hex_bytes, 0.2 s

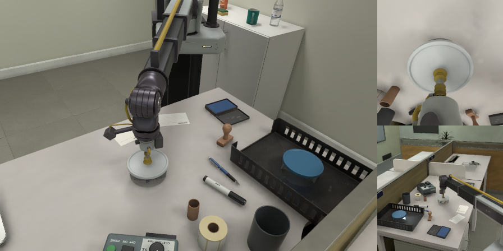R -82 542 549, 0 100 0, -36 0 93, 0. Camera 599, 4 60 80, 100 -6 0

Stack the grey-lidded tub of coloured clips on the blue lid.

7F47FC688800800800FFF
